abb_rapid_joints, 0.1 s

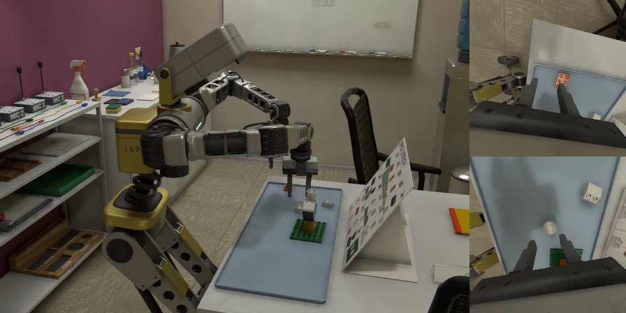R joints 95 -3 -102 76 -82 79 -18, 424 86 76, 0 0 -100, 100 9 0, 46. L joints 117 75 -124 124 -89 79 -52, 347 312 86, 1 0 -100, 99 -15 1, 39. Torso joints 310. Base. Camera 411 -1484 742, -12 94 -33, 99 13 1
T_ROB_R: MoveAbsJ [95.2,-3.3,-102.4,75.8,-81.6,79.2,-17.6], vmax, fine, tool0;
T_ROB_R: g_MoveTo 45.8;
T_ROB_L: MoveAbsJ [116.7,75.3,-123.9,124.3,-89.1,79.4,-51.6], vmax, fine, tool0;
T_ROB_L: g_MoveTo 39.5;
Set_torso [310.2];
Set_base [0.0,0.0,0.0];

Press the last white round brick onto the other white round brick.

T_ROB_R: MoveAbsJ [93.2,-5.8,-103.4,71.7,-82.8,78.0,-18.9], vmax, fine, tool0;
T_ROB_L: MoveAbsJ [116.7,75.1,-123.9,124.2,-89.1,79.4,-51.4], vmax, fine, tool0;
Set_base [0.1,0.0,0.0];
